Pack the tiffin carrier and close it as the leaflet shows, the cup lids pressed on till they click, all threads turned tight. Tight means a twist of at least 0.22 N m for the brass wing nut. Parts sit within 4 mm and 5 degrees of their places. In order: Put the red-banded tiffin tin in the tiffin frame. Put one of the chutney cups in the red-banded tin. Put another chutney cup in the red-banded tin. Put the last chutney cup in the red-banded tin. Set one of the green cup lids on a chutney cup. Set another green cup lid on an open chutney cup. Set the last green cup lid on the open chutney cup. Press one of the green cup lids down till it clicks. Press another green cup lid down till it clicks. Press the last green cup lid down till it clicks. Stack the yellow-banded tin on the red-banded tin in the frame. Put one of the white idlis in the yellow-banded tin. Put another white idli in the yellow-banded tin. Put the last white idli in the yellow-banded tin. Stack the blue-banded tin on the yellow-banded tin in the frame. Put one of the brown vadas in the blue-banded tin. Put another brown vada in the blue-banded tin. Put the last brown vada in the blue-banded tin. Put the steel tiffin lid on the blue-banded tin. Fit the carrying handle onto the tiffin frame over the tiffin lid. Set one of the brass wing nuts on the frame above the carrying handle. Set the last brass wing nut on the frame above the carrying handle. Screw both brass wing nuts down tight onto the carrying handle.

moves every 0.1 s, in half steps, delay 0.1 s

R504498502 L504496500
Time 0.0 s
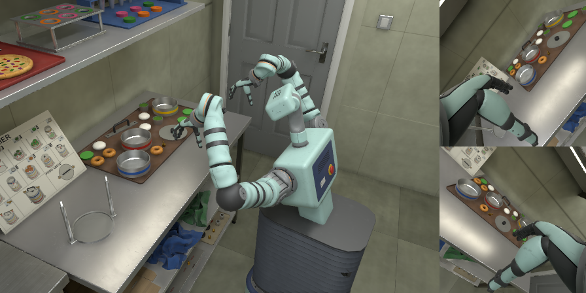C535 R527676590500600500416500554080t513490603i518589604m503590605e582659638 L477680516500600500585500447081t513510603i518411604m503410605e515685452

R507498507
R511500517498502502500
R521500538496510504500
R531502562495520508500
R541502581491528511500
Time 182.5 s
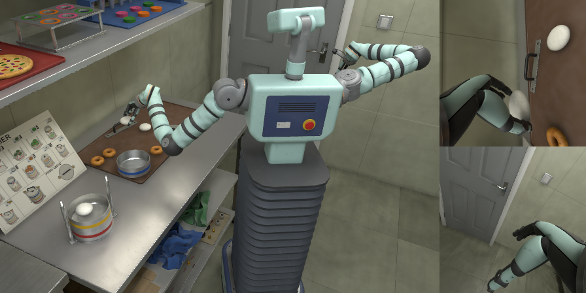C535 R656678677472594519556500583080t513490603i518589604m503590605e697622589 L397719611453582467558500419037t513495605i512428606m506462552e459706546

L485488391498470500500
L485488391500472500500
L485488391500474500500e518498448
L485488391498476498500e516494449
L483488391498476500500e518492450
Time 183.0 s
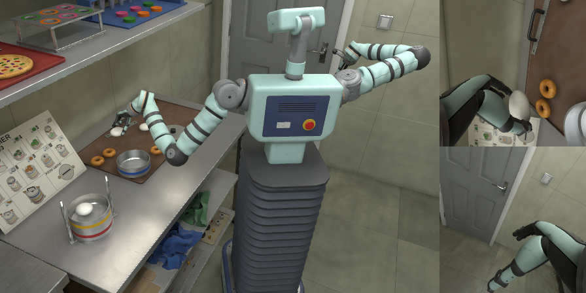C535 R656678677472594519556500583080t513490603i518589604m503590605e697622589 L394716581463582456577500436037t513495605i512428606m506462552e465707532

L483488393500478500500
L485488393500482500500
L488486395498482500500
L488484395498482500500
L487484393498486500500
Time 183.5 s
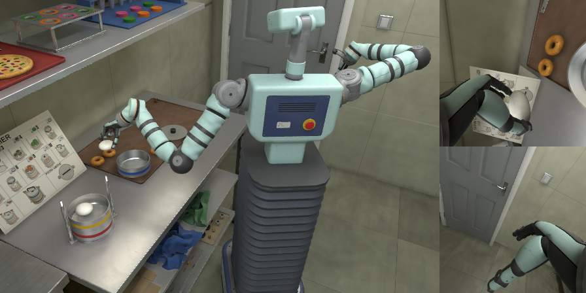C535 R656678677472594519556500583080t513490603i518589604m503590605e697622589 L390712551473582450588500452037t513495605i512428606m506462552e471704517

L489486393500486500500
L490486395500486500500
L490484395498486500500t502488499
L491486394498486500500
L491486392500486500500
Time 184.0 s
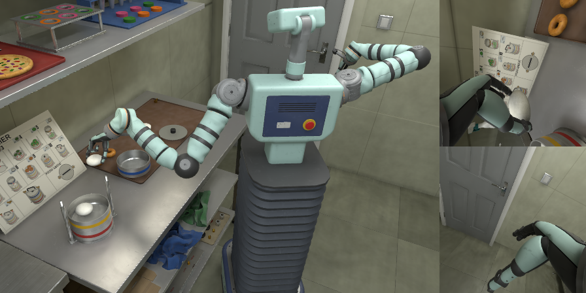C535 R656678676472594519556500583080t513490603i518589604m503590605e697622589 L387709521480582446593499464037t513494605i512428606m506462552e476699505

L493488394500486502500t500489500i501511499
L495492394498486502500
L495498394498486500500
L500510398498488500500
L506528401498488500500
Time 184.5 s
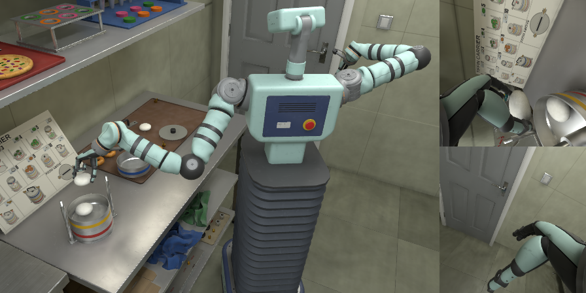C535 R656678676472594519556500583080t513490603i518589604m503590605e697622589 L386708491487582444597500476037t514495605i513429605m506462552e481692495

L511542417500490500500
L517550436
L517548457
L512534475
L507518489
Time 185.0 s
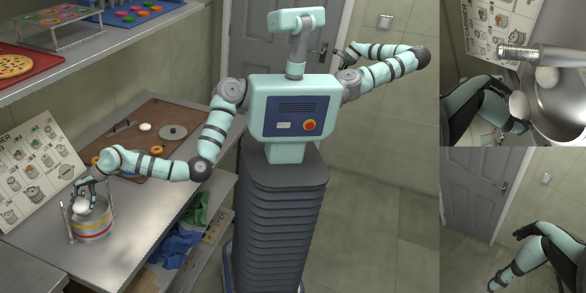C535 R656678676472594519556500583080t513490603i518589604m503590605e697622589 L390720472490582444598500482037t514495605i513429605m506462552e488692492

hold
hold
Lt499489500
hold
hold
hold
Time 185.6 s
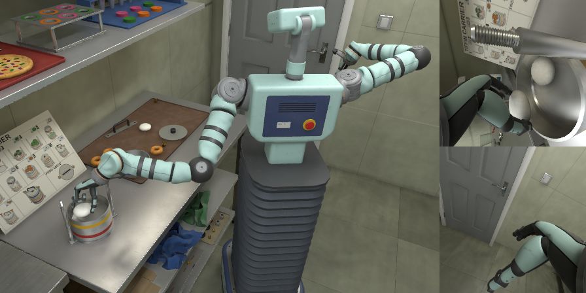C535 R656678676472594519556500583080t513490603i518589604m503590605e697622589 L390722471490582444598500482037t513495605i513429605m506462552e489692492

L498496504
hold
hold
hold
L500508502
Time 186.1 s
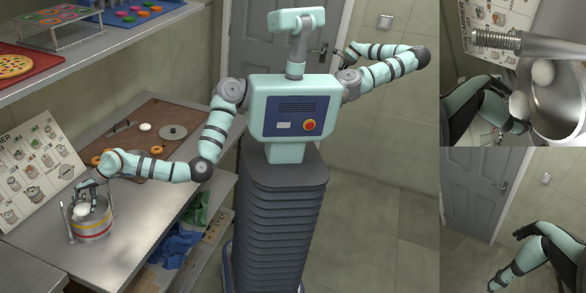C535 R656678676472594519556500583080t513490603i518589604m503590605e697622589 L390722471490582444598500482037t513495605i513429605m506462552e489693492

L500520504
L500536504
L498546502
L498544502
L500536502
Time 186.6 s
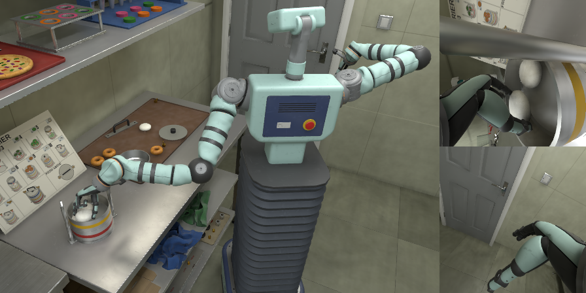C535 R656678676472594519556500583080t513490603i518589604m503590605e697622589 L390731472490582444598500482037t513495605i513429605m506462552e489695494

L500524502
L500512502t500491500i501508500
L500504502t500497500i500503500
Lt500501500i500499500
Lt500501500i500499500
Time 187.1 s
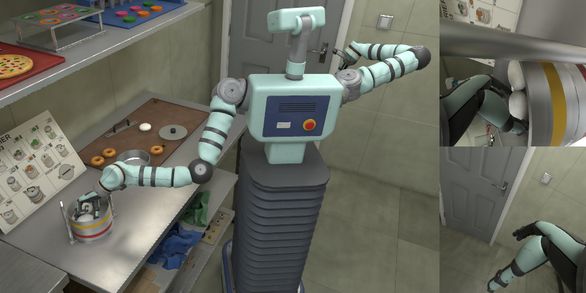C535 R656678676472594519556500583080t513490603i518589604m503590605e697622589 L390737472490582444598500482038t513496605i513428605m506462552e489697496

Lt500502500i500498500
Lt500502500i500498500
Lt500504500i500496500
Li500497500
Lt500501500i500497500m500501503
Li500498500m500502506
Lm500502506
Lm500501506
Lm500499505
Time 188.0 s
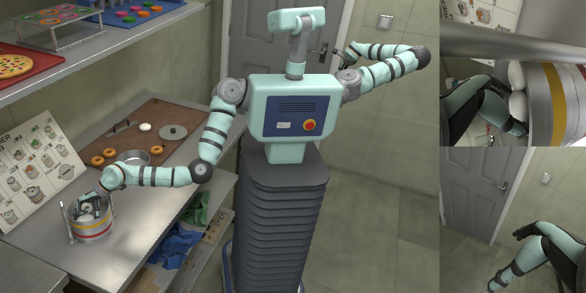C535 R656678676472594519556500583080t513490603i518589604m503590605e697622589 L390737472490582444598500482044t513500605i513422605m506464557e489697496

hold
hold
L502486500
L500470500
L498448504
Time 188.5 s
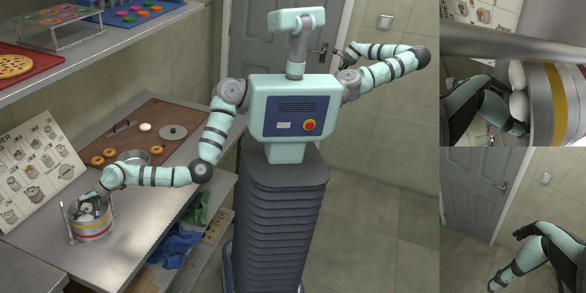C535 R656678676472594519556500583080t513490603i518589604m503590605e697622589 L390736472490582444598500482045t513500605i513421605m506463562e489697496

L497428510t500504500i500497500
L490416525t500505500i500495500
L484416545i500496500
L482432570502498500500e467498513
L481454590504498500500
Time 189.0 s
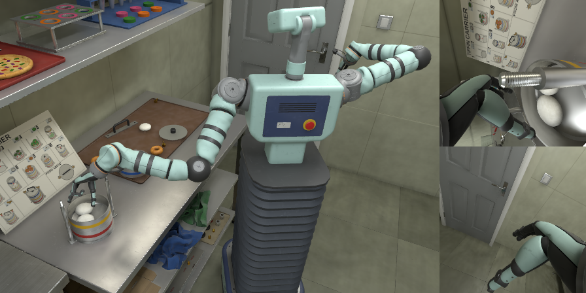C535 R656678676472594519556500583080t513490603i518589604m503590605e697622589 L387717477490582444598500482051t513504605i512417605m506463562e486692492

L488476601506498498500
L495490607506498498500
L501498606508498497500
L505504606508498497500
L507508606508498497500
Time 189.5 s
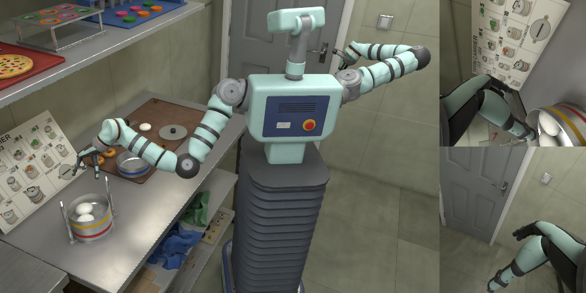C535 R656678676472594519556500583080t513490603i518589604m503590605e697622589 L385711505492585448599499484052t513505605i513417605m506463562e477697502

L509508606510498497500
L512510603510498497500
L512514603510496497500
L514514603512496497500
L516514603510498497500
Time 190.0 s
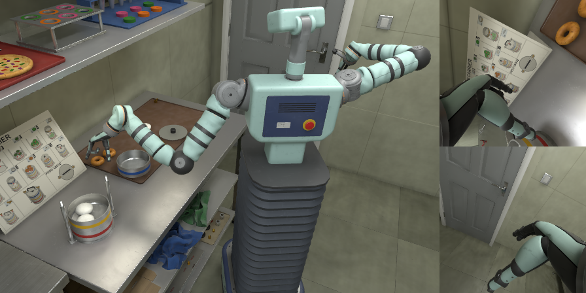C535 R656678677472594519556500583080t513490603i518589604m503590605e697622589 L388715535495589455599499486052t513505605i513417605m506463562e471705518

L516514601510498497500
L518512601510498497500
L518514601510498497500
L520514603508498497500e497512568
L520512603508498499500
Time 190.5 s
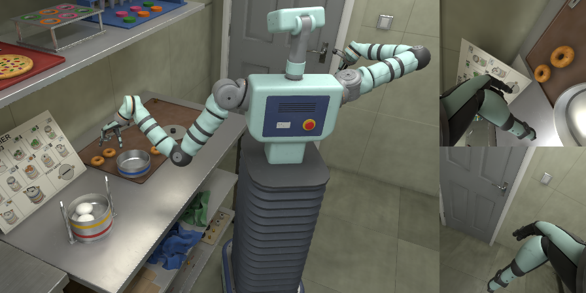C535 R656678677472594519556500583080t513490603i518589604m503590605e697622589 L392719564498593464599497489052t513505605i513417605m506463562e469712539

L520512601508498501500
L522514601506500502500
L522514601506500500500
L520512599506500500500e503496560
L520512599506500502500e501494556
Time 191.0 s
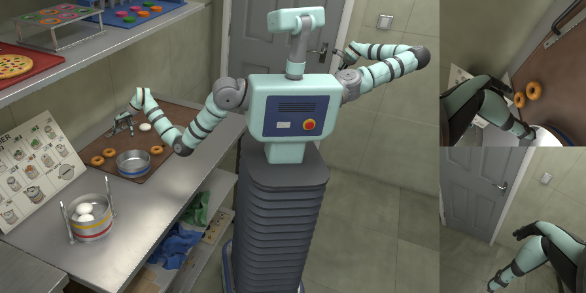C535 R656678677472594519556500583080t513490603i518589604m503590605e697622589 L398724593499595469599498490052t513505605i513417605m506463562e470714559

L522512601506498502500e505492560
L522514601506498502500
L522514599506500502500
L522514599506500502500
L522516599506500500500
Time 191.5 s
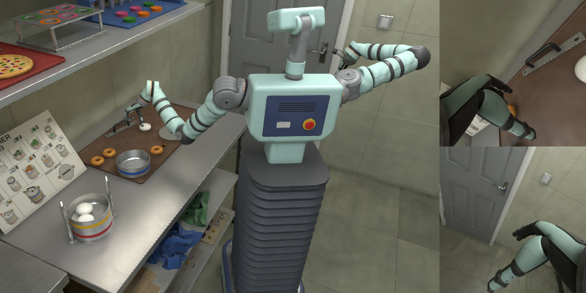C535 R656678677472594519556500583080t513490603i518589604m503590605e697622589 L404729622498596473600500491052t513505605i513417605m506463562e471711576

L522522595506500500500
L521530581506500502500e500476544
L517534563506500502500
L511528539506500500500
L506520520
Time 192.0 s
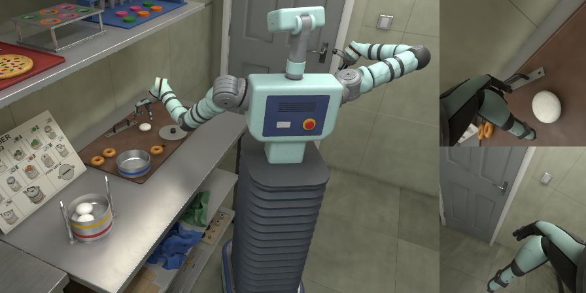C535 R656678677472594519556500583080t513490603i518589604m503590605e697622589 L409737647497597477600501492052t513505605i513417605m506463562e472704591

L502510506
hold
hold
hold
hold
L502498496
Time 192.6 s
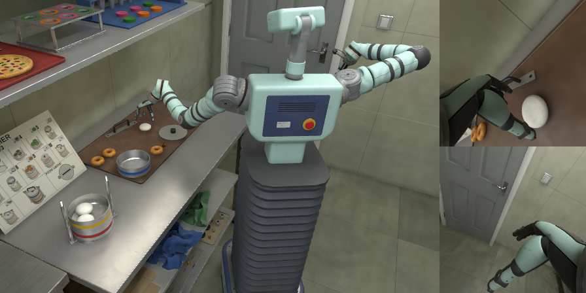C535 R656678677472594519556500583080t513490603i518589604m503590605e697622589 L410740650498598479600501492052t513505605i513417605m506463562e472703592

hold
L500498496
hold
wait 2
L500512498
L500526498
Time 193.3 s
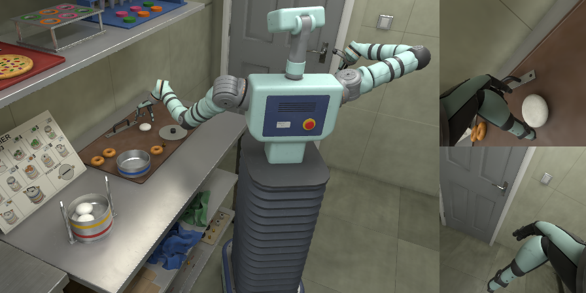C535 R656678677472594519556500583080t513490603i518589604m503590605e697622589 L410740649498598479600501492052t513505605i513417605m506463562e472704592

L500534498
L502540498
L502532498
L500518498
L500506498
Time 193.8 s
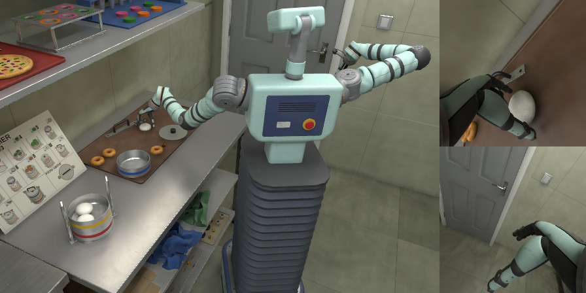C535 R656678677472594519556500583080t513490603i518589604m503590605e697622589 L410749649498598479600501492052t513505605i513417605m506463562e472704592

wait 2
Lt500496500i500505500
hold
Lt500496500i500505500
Lt500497500i500504500
Lt500496500i500505500
hold
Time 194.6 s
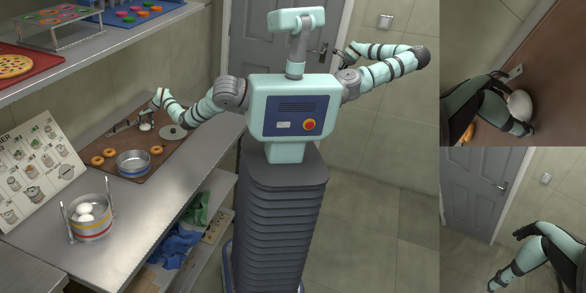C535 R656678677472594519556500583080t513490603i518589604m503590605e697622589 L410751649498598479600501492044t513500605i513423605m506463562e472704592

Lt500497500i500504500
Lt500497500i500505500
Lt500501500i500501500
Lt500496500i500504500m500500499
Lt500491500i500508500m500500497
Lt501489500i501510500
Lt500490500i501510500m500500497
Lt500489500i501512500m500500497
Li501511499
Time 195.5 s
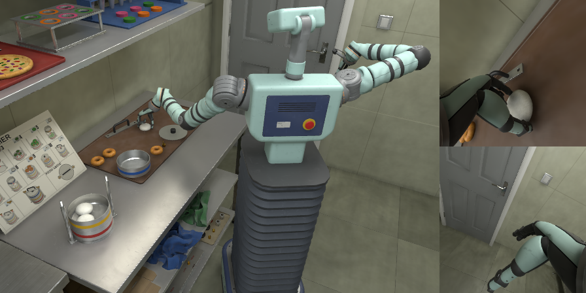C535 R656678677472594519556500583080t513490603i518589604m503590605e697622589 L410751649498598479600501492037t513496605i513429606m506463559e472704592

Lt500489500m500500497
hold
L500490498
L500480498m500500498
L500462494500498498500
L497438490500494500500
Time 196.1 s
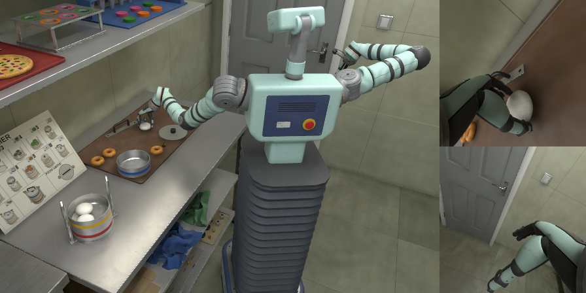C535 R656678677472594519556500583080t513490603i518589604m503590605e697622589 L410749649498598479600501492037t512496605i513430605m506463555e472704592

L492428473500488500500t501489500m500499498
L484432445500480500500
L480446421500476500500e498512478
L478462405500474500500e497518468
L478472395498470500500
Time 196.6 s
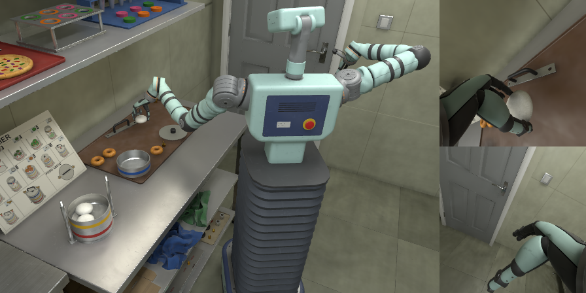C535 R656678677472594519556500583080t513490603i518589604m503590605e697622589 L407732638501598480600500505037t513496605i513430605m506462553e473706589

L477478393498468500500
L479482393498468500500
L481486391498466500500
L481486391498464500500e496510474
L481486391498464500500e492506475
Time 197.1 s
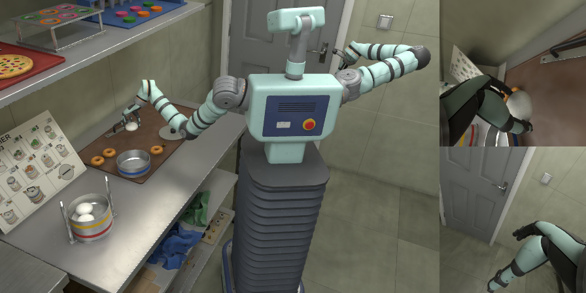C535 R656678677472594519556500583080t513490603i518589604m503590605e697622589 L402727609507598481594500535037t513496605i513430605m506462553e474711581

L481486389498462500500e490502479
L481488389498462498500e488498481
L481488391500462500500e484496481
L483486391498460500500e480494480
L483486391498458500500e474490480
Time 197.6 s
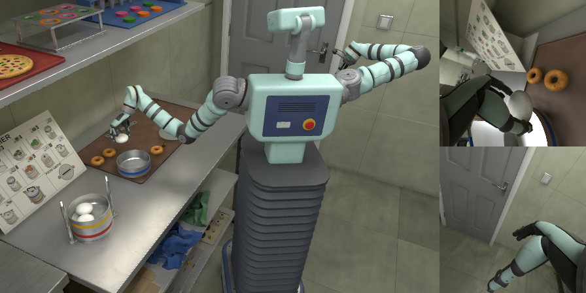C535 R656678677472594519556500583080t513490603i518589604m503590605e697622589 L397724580514598485576499565037t513496605i513430605m506462553e471711575

L481486389498458500500e470486476
L481486389498460500500e466482475
L483484391500460500500e464478471
L485484391500458500500e461474467
L487484389498458500500e461470463
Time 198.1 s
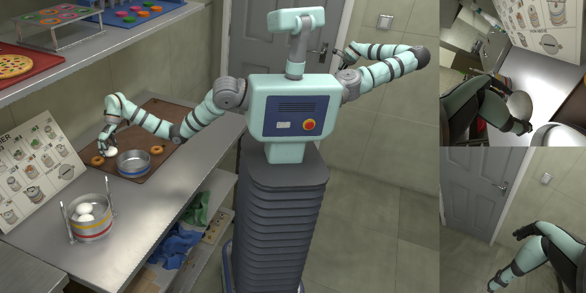C535 R656678677472594519556500583080t513490603i518589604m503590605e697622589 L392720550519598491545499589037t513496605i513430605m506462553e462707568

L487482389498460500500e460468457
L487480391498462500500t502488500i500510500e460464453
L491480390498462502500e462462447
L493480390498464502500
L495482388498466500500
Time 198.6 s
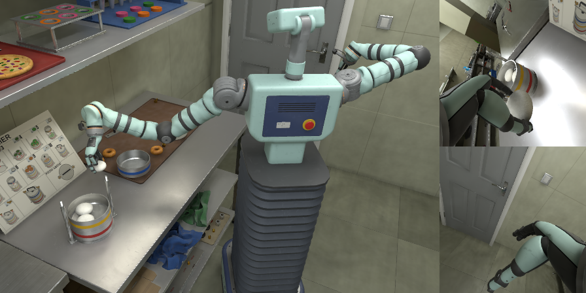C535 R656678677472594519556500583080t513490603i518589604m503590605e697622589 L389716520521598499508500600037t514495605i513429605m506462553e451697556

L501484390498468500500
L510494395500470502500t500489499
L520506402498472502500
L532518419498476500500
L544532442498482500500t499490500i501511499
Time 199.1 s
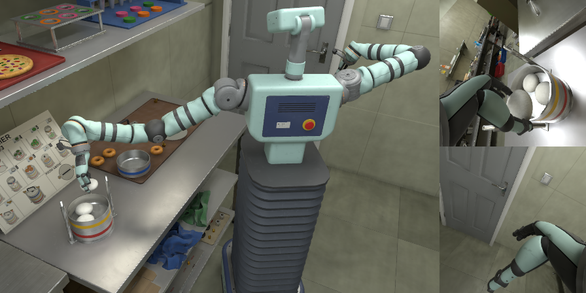C535 R656678676472594519556500583080t513490603i518589604m503590605e697622589 L391715491521598505478499597037t514495605i512429606m506462553e445685539

L543534464498486502500e526534478
L531524481
L517512491498498500500
L508504497
hold
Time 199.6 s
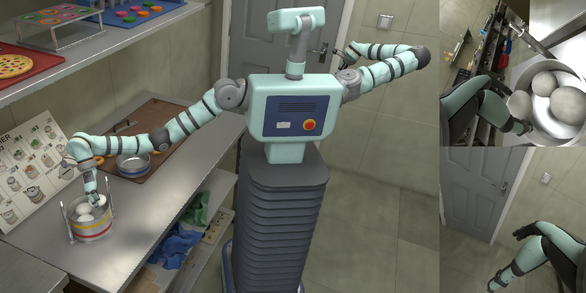C535 R656678676472594519556500583080t513490603i518589604m503590605e697622589 L400723481519598507467500594037t513496605i513430605m506462553e450691533

hold
L502496500
L502502500
L502512500
L502524500502498500500
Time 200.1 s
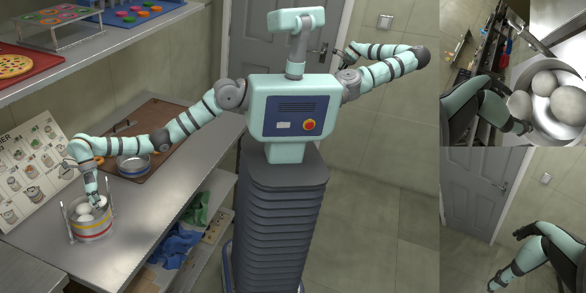C535 R656678677472594519556500583080t513490603i518589604m503590605e697622589 L400724481520598506467500594037t513496605i513430605m506462553e450692533

L502540502
L502546502500500500500
L500540502
L502528500
L502516500
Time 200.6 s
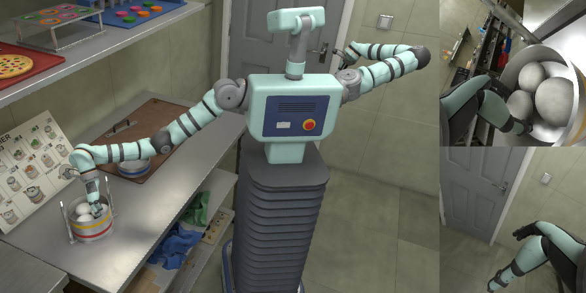C535 R656678676472594519556500583080t513490603i518589604m503590605e697622589 L400735482520598507467500594037t513496605i513430605m506462553e452693532

L502506500t499494500i500505500
L502500500t501500500i500500501
Lt500501500i500499500
Lt500502500i500499500
Lt500502500i500498499
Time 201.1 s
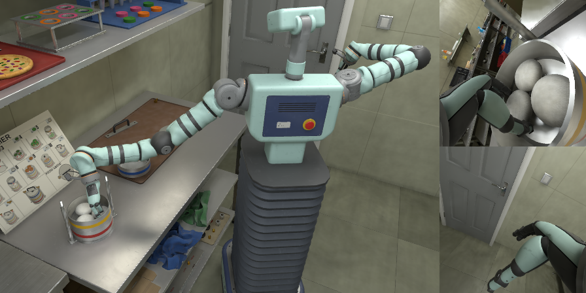C535 R656678677472594519556500583080t513490603i518589604m503590605e697622589 L400737482520598507467500594041t513498605i512428606m506462553e452693531

L500498500t500503500i500498500
Lt499504500i500493500m500501504
Lt499503500i500495500m500502506
Lt499500500m500501507
Lt500498500m500500505
Lm500500504
hold
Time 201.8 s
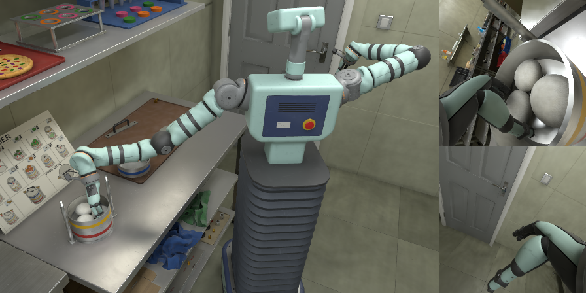C535 R656678677472594519556500583080t513490603i518589604m503590605e697622589 L400737482520598507467500594046t512501604i512422605m506464559e452693531

hold
hold
hold
L502496502
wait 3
L502484500
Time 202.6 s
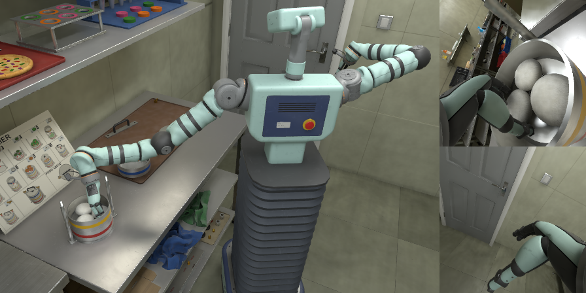C535 R656678677472594519556500583080t513490603i518589604m503590605e697622589 L400737482520598507467500594045t513500604i512422605m506464562e452693531

L502470500
L500452500
L500440502
L502450502
L502466500
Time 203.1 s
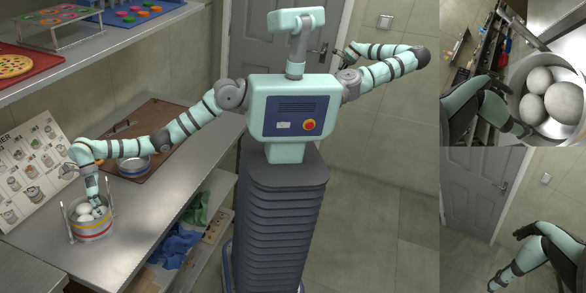C535 R656678676472594519556500583080t513490603i518589604m503590605e697622589 L400727482519598507467500594045t513500604i512422605m506464562e451692533

L502480500
hold
hold
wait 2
Lt500501500i501498500m499500504
Lt500504500i502495500m499499518
